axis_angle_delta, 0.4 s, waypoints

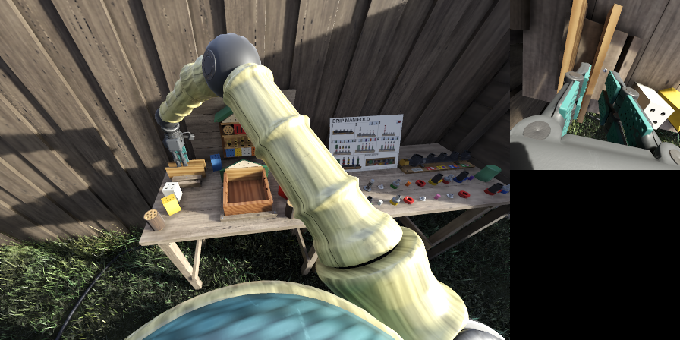R 871 150 125, -1 1 -100, -99 14 1, 23. Base. Camera 131 -22 668, 72 -20 -67, -27 -96 0

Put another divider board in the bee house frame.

position: 0.1 0.0 -3.3
base: 0.0 0.0 0.0
